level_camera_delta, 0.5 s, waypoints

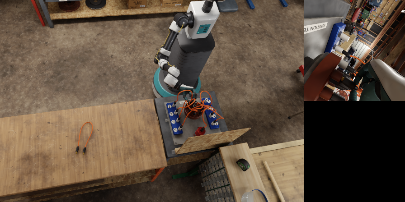R 426 1382 708, 36 17 -92, 93 0 37, 5, tips 17 31 106, 18 58 108, 6 43 74, -10 40 66, -22 39 60. Base. Camera 2387, 9 89 45, 100 -10 0

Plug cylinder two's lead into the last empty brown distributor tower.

R497511497501500501495t503526486i505478485m500500495r500500495l501501495 B500499500
